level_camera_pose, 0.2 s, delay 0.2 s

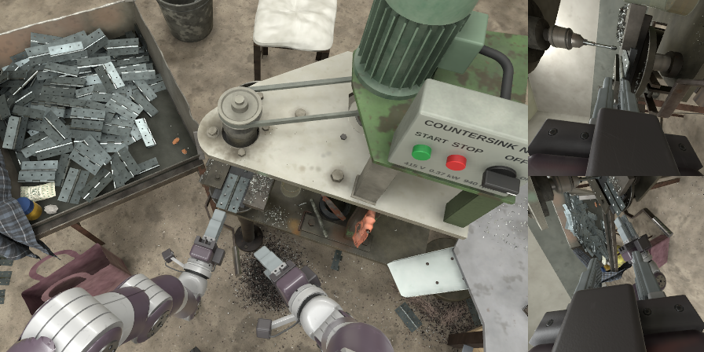R 11 816 167, -50 59 63, 36 81 -47, 46. L -108 981 318, 32 0 95, 0 100 0, 12. Camera 1665, 0 92 40, 100 0 0
R503704292450559563536581453046 L473745330532500595500600500012

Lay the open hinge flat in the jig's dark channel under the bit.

L477744335532500595500600500012
